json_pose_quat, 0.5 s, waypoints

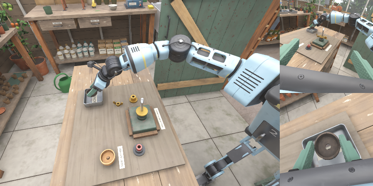R 675 -669 80, 62 -27 -73, -42 -91 -2, 52. L 413 92 293, 15 -99 -7, -99 -15 0, 110. Base. Camera 677 -74 604, -31 -63 -71, -90 44 1
{"right": {"position": [0.675, -0.669, 0.080], "rotation": [0.068, 0.908, -0.205, 0.358], "gripper": 0.052}, "left": {"position": [0.413, 0.092, 0.293], "rotation": [0.443, 0.555, -0.476, 0.518], "gripper": 0.110}, "base": [0.000, 0.000, 0.000]}

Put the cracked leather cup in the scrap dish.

{"right": {"position": [0.675, -0.670, 0.046], "rotation": [0.063, 0.909, -0.195, 0.363], "gripper": 0.049}}
